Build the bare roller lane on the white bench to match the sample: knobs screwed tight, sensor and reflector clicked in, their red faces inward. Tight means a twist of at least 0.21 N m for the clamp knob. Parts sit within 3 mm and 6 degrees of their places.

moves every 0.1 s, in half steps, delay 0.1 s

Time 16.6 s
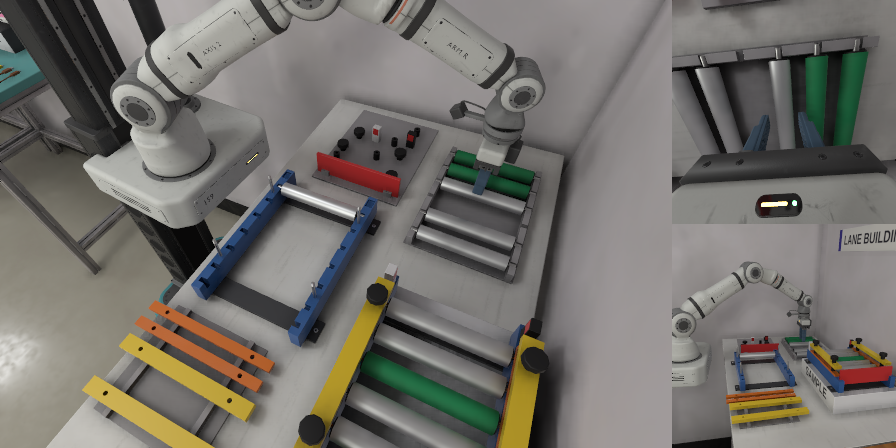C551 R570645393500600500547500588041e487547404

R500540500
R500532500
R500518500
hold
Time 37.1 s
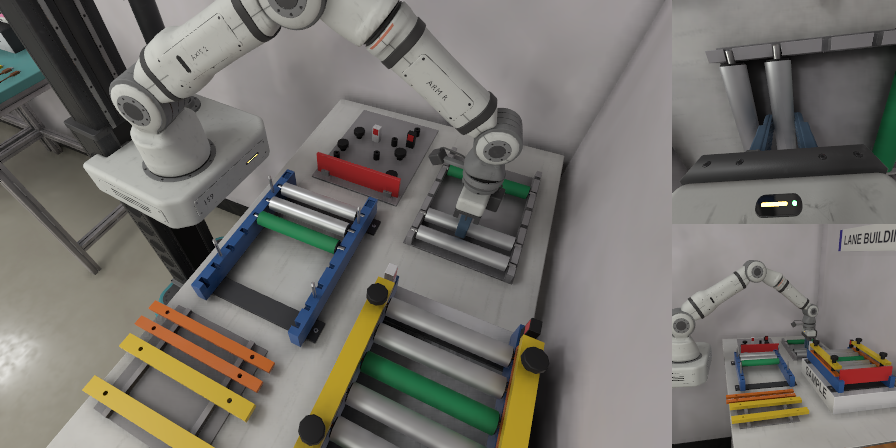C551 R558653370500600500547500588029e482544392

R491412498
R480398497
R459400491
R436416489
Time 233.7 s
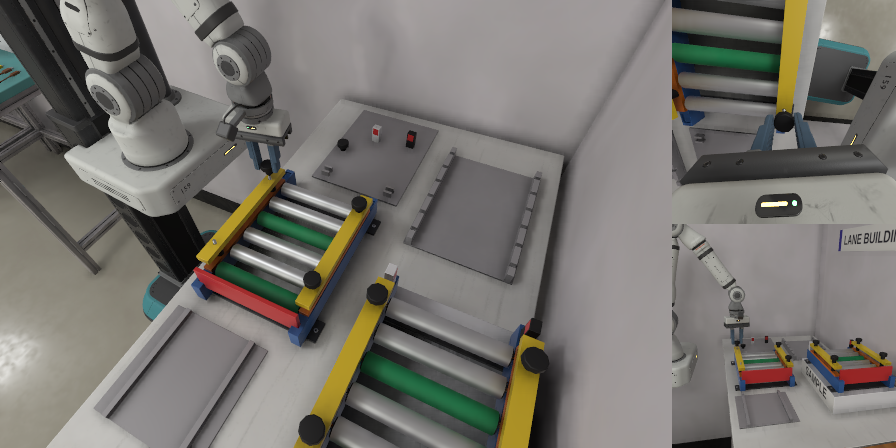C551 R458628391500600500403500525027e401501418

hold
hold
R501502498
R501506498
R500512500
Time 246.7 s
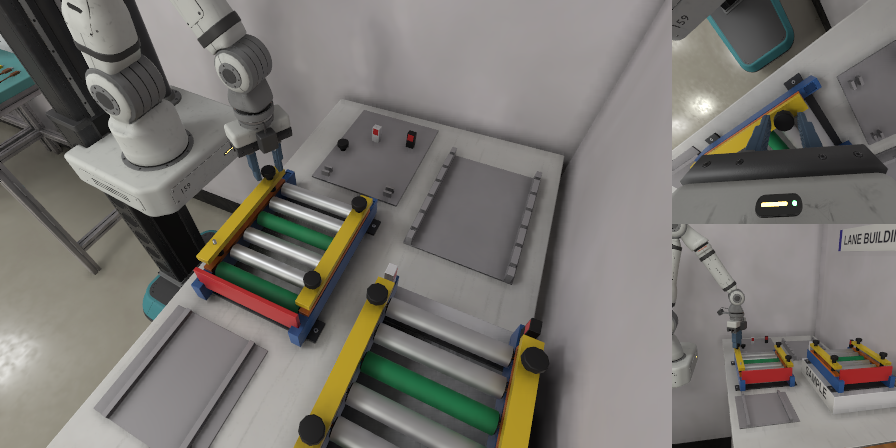C551 R458631391500600500570500571038e404501416

R500498500500378500500
R500498500500378500500
R500500500500378500500
R500500500500380500500
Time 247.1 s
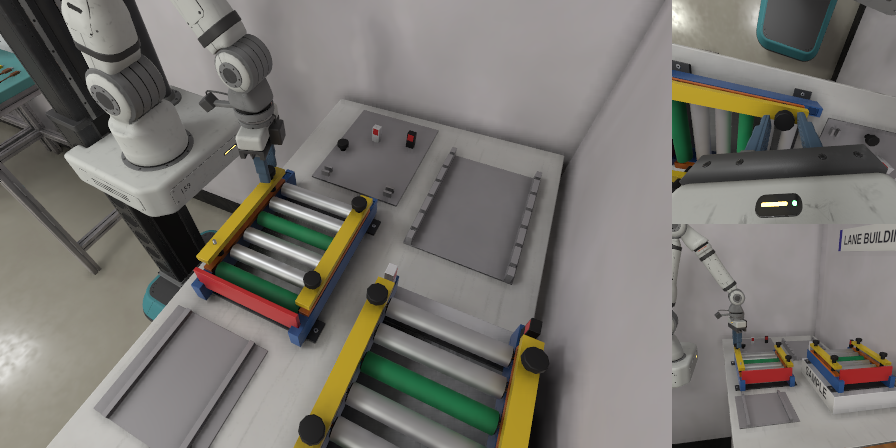C551 R458631391500600500504500600038e404501417

R500500500500380500500
R500500500500380500500
R499500502500378500500
R500500500500378500500
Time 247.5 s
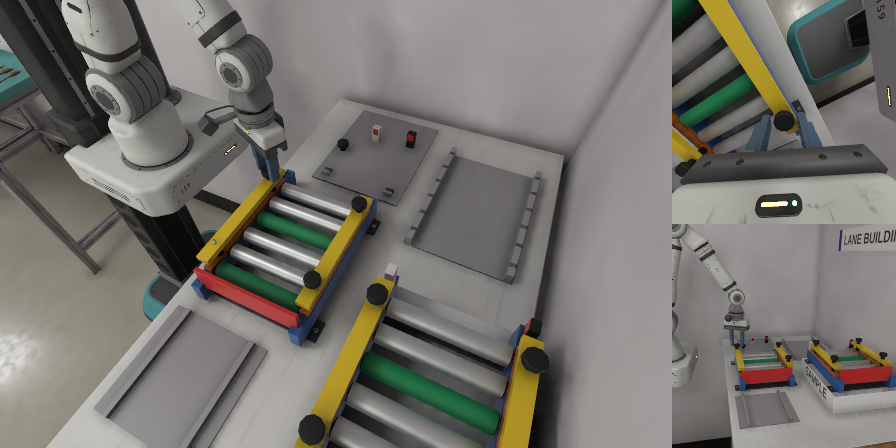C551 R458631391500600500422500562038e404501416

R500500500500378500500
R500500500500380500500
R500500500501380498500
R500498500501378498500
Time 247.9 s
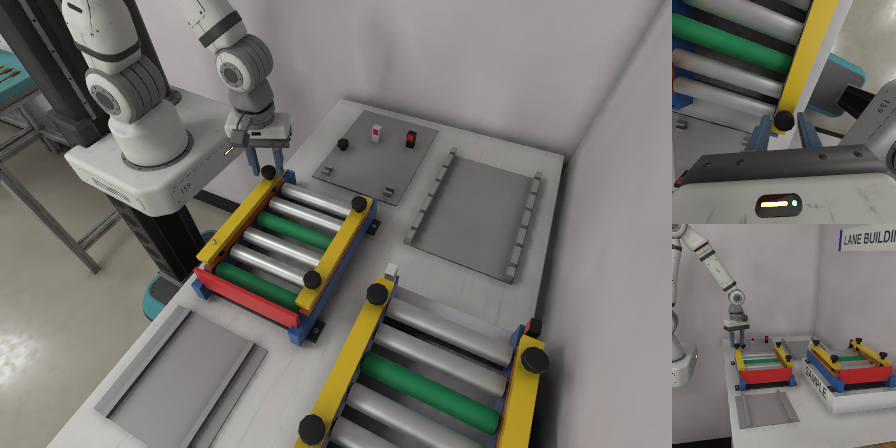C551 R458631391500600500401500484038e404501416

R498498499500378500500
R500500500500386500500
R500500500500426500500
R500500500500468500500
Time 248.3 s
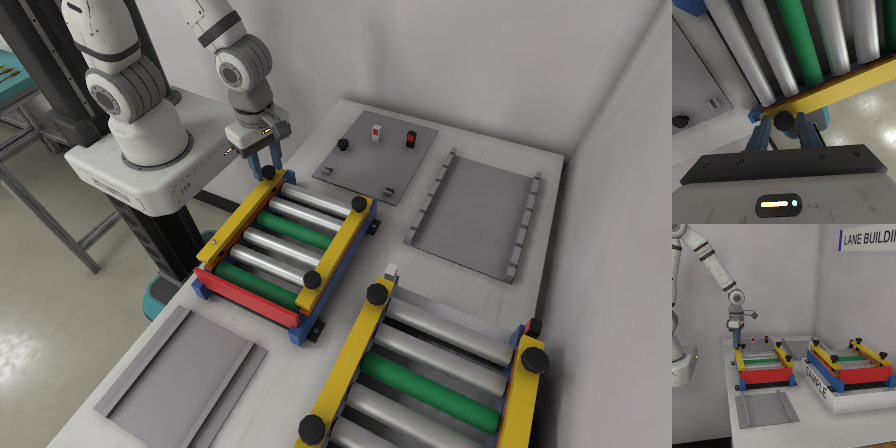C551 R458631391500600500437500422038e404501416

hold
R500500500500500500462
hold
hold
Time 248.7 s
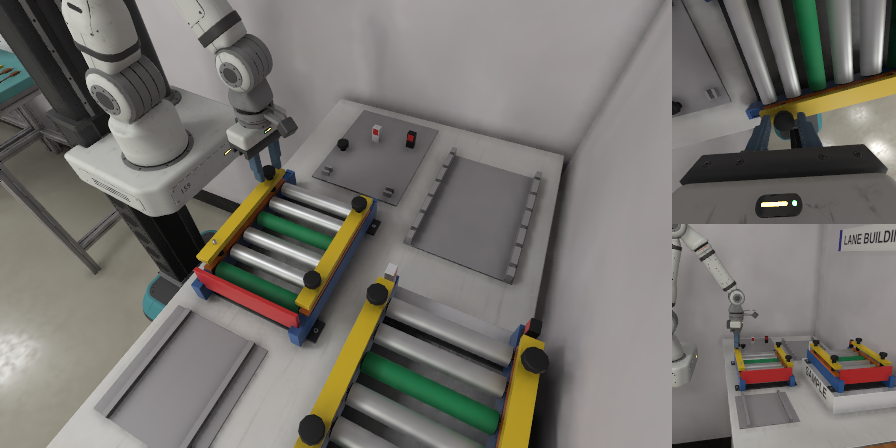C551 R458631391500600500439500420038e404501417

hold
hold
hold
R500500500500508500500
R500500500500546500500
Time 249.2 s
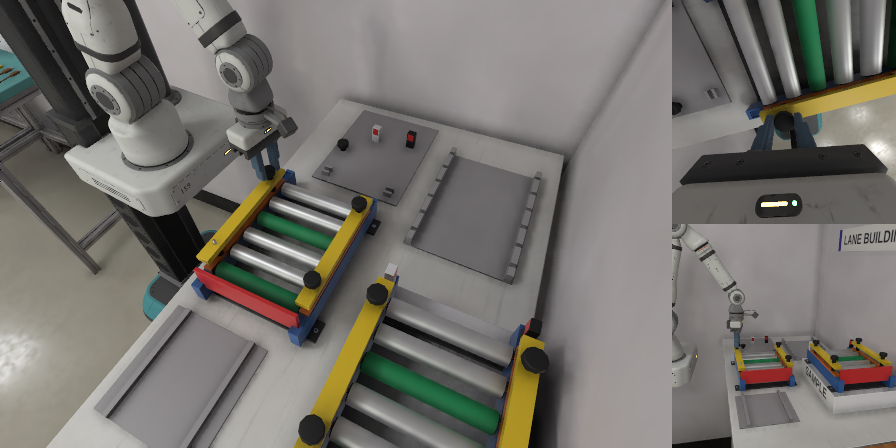C551 R458631391500600500438500422028e404501416

R500500500500590500500
R500500500500616500500
R500500500500620500500
R500500500500622500500
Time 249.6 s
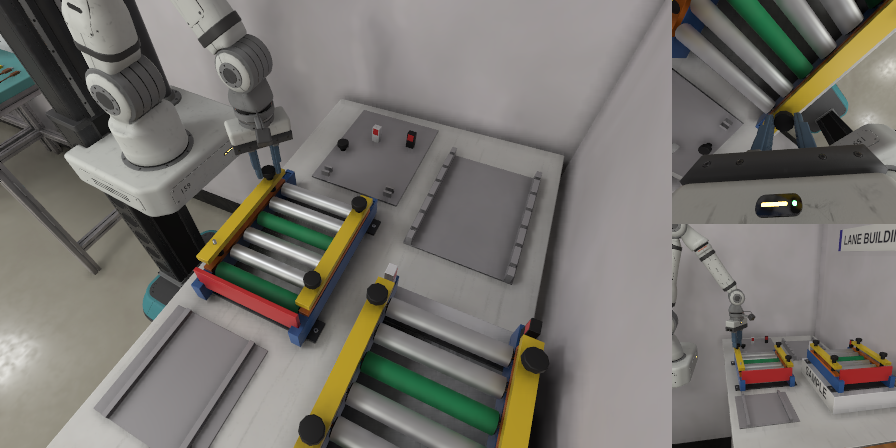C551 R458631391500600500402500480028e404501416

R500500500500622500500
R500500500500622500500
R500500500499620502500
R500500500499620502500
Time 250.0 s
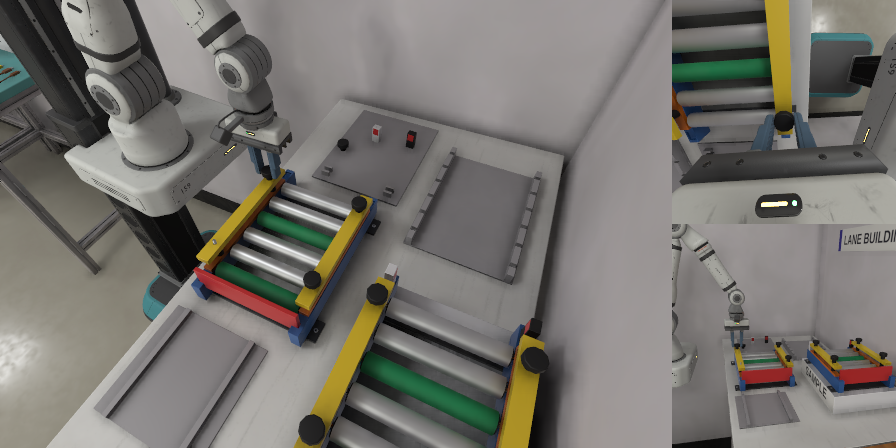C551 R458631391500600500414500551028e404501416

R500500500500620500500
R500498500500622500500
R500498500500622500500
R500498500500622500500
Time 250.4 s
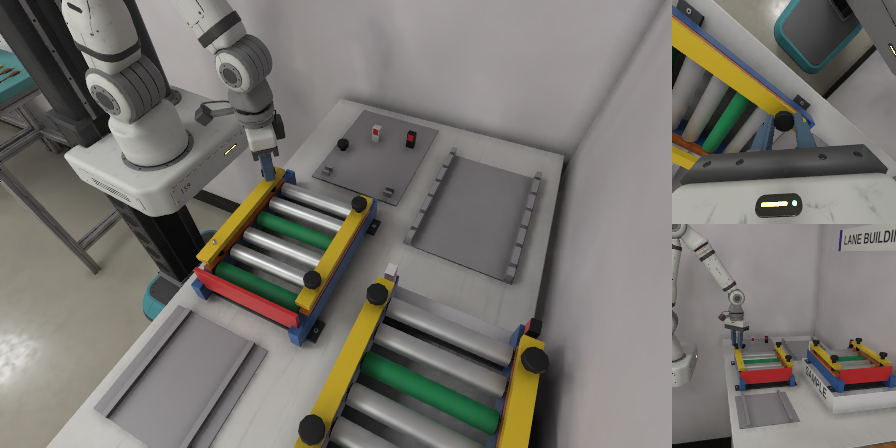C551 R458631391500600500479500598028e404501417

R500498500500622500500
R500498500500622500500
R500498500500620500500
R501498498500620500500
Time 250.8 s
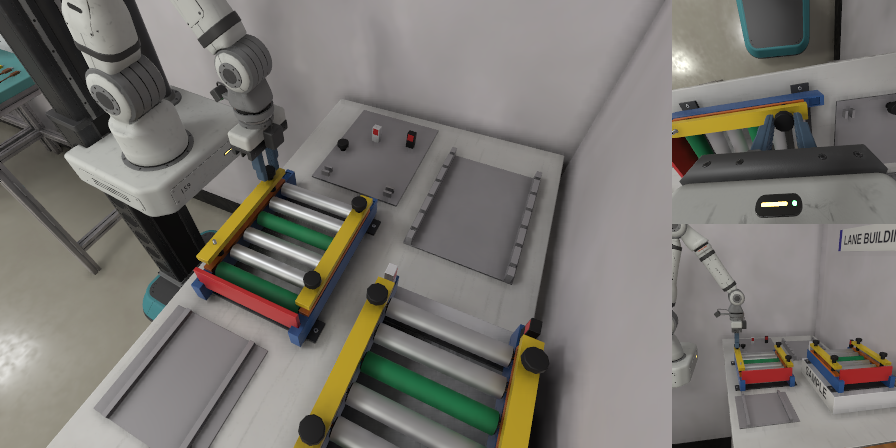C551 R458631391500600500567500574028e404501416

R501498498499620502500
R501498498499622502500
R501498498499622502500
R501498498499622502500
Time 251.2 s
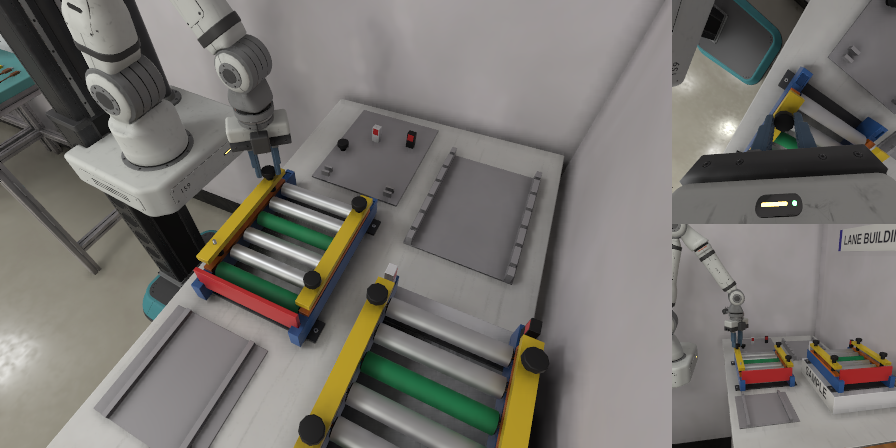C551 R458631391500600500600500500028e404501416

R500498500499620502500
R500498500499620502500
R500498500500622503500
R500498500502622501500
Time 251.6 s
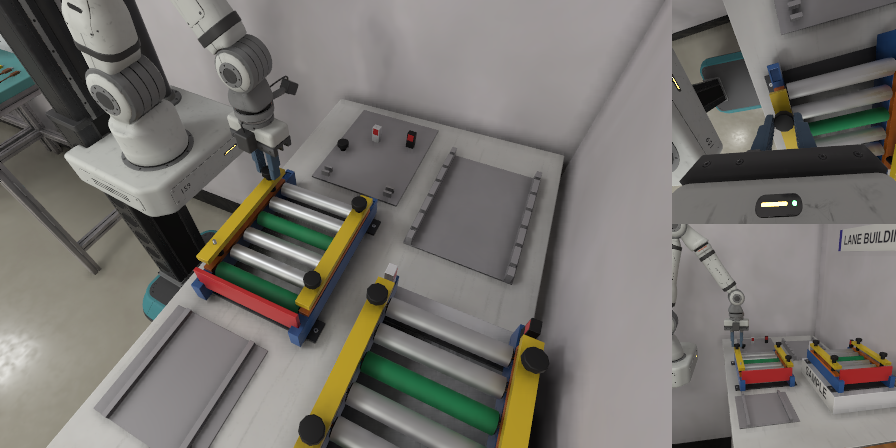C551 R458631391500600500567500426028e404501417

R500498500500622500500
R500498500502622501500
R500498500502614501510
R500498500500574500500
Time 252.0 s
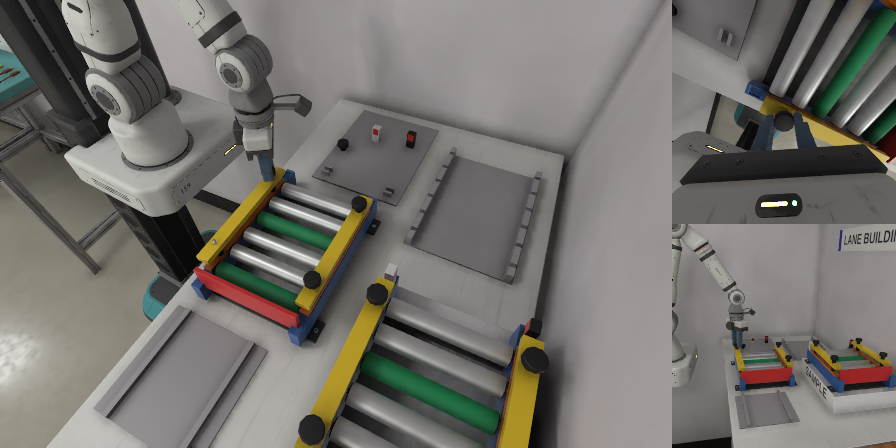C551 R458631391500600500491500400028e404501416

R500498500500532500500
hold
hold
hold
R498500499502452501500
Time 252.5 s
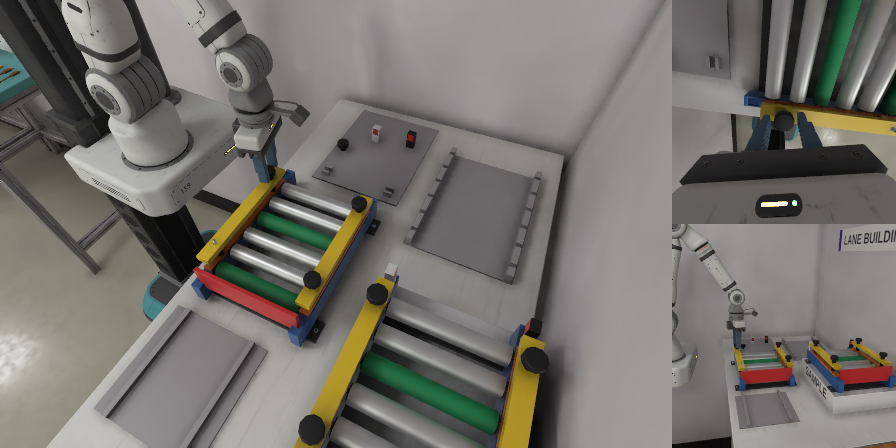C551 R458631391500600500477500403038e404501417

R500500500502406501500
R500500500500380500500
R500498500501380498500
R499498502501378498500
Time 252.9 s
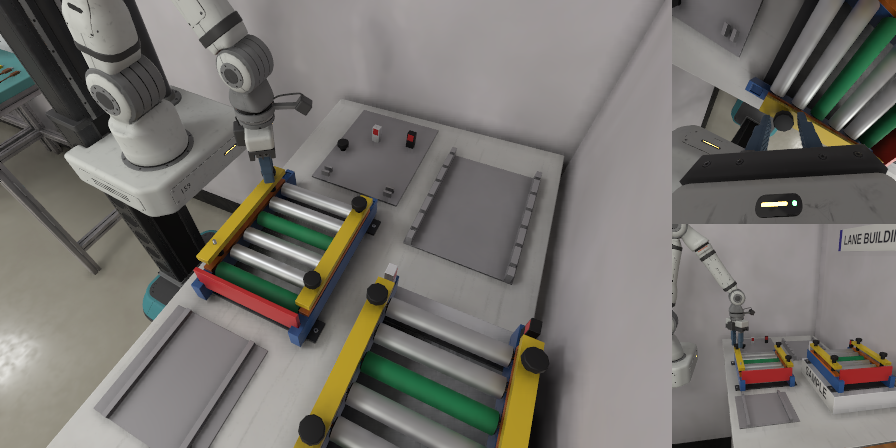C551 R458631391500600500538500407038e404501416

R500500500500378500500
R500500500500378500500
R500500500500380500500
R500500500501380498500
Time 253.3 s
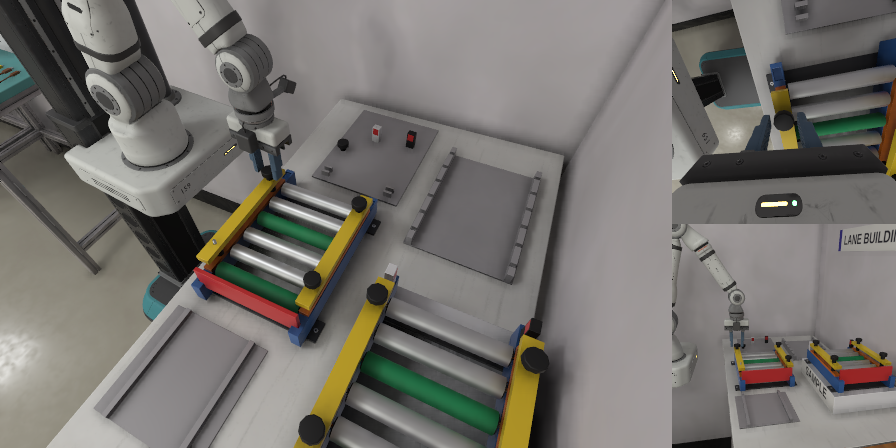C551 R458631391500600500594500466038e404501417

R500500500500378500500
R500500500500378500500
R500500500500378500500
R500500500502380501500
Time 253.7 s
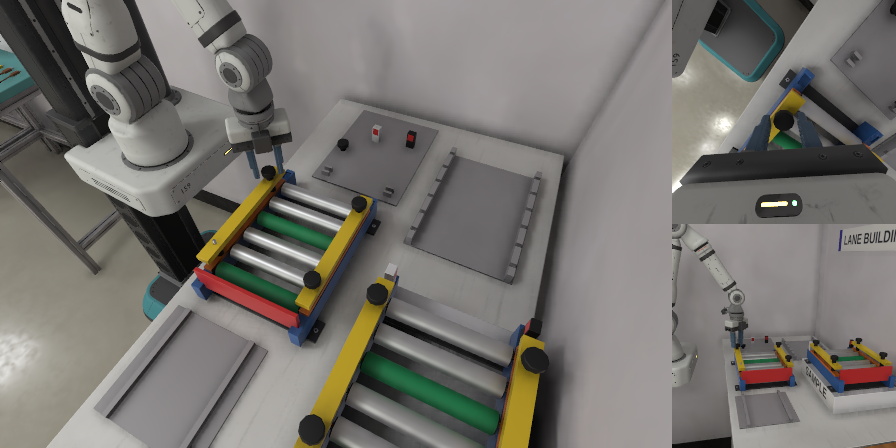C551 R458631391500600500588500547038e404501417

R500498500502380501500
R500498500500380500500
R500500500500378500500
R500500500500378500500
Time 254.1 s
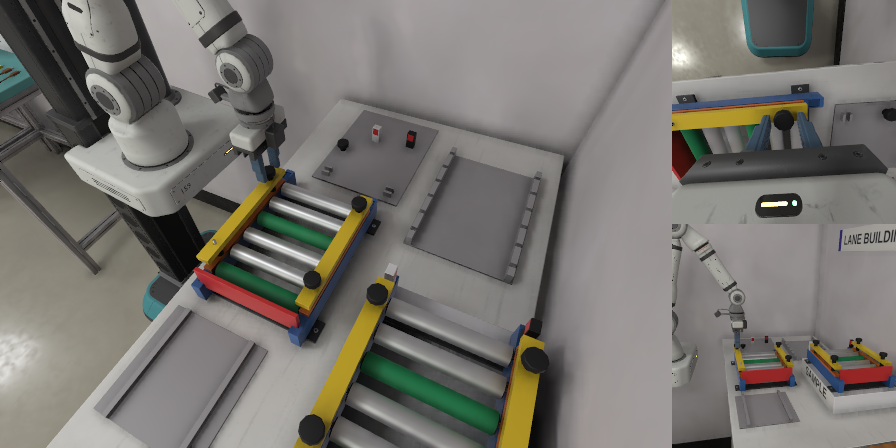C551 R458631391500600500535500594038e404501416

R500500500500378500500
R500500500501380498500
R497500500501380498500
R500500500500378500500
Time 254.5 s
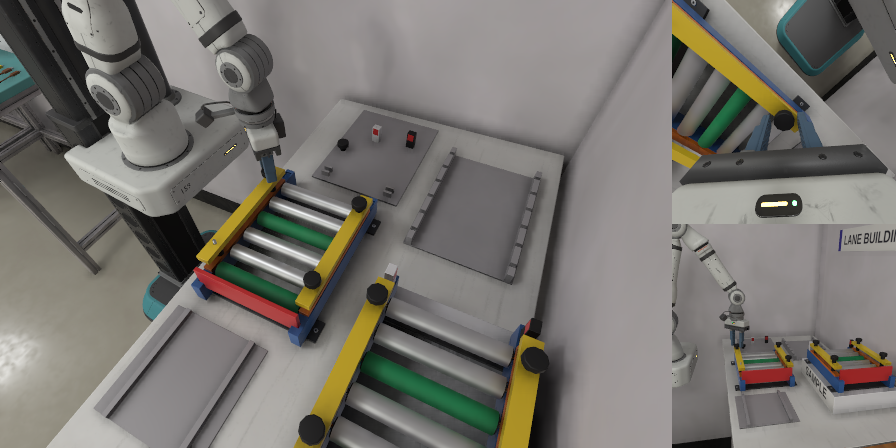C551 R458631391500600500445500583038e404501416

R500500500500378500500
R500500500500378500500
R500500500500380500500
R500498500500380500500
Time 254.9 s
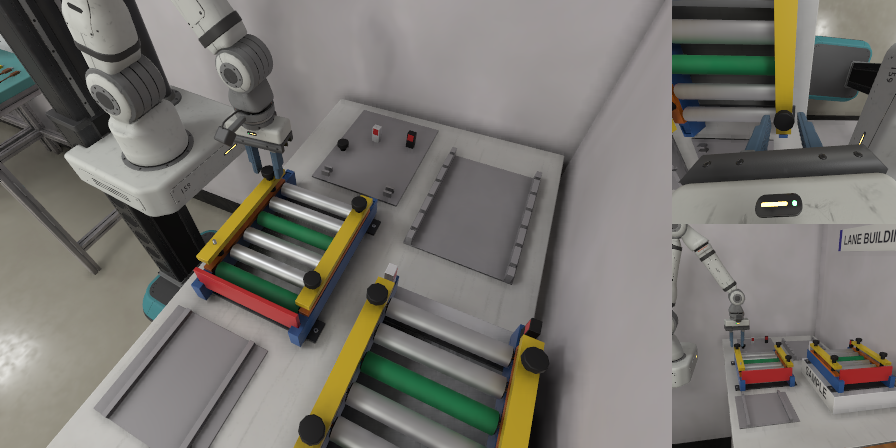C551 R458631391500600500403500524038e404501416

R500498500501380498500
R500500500501378498500
R500500500500386500500
R500500500500424500500
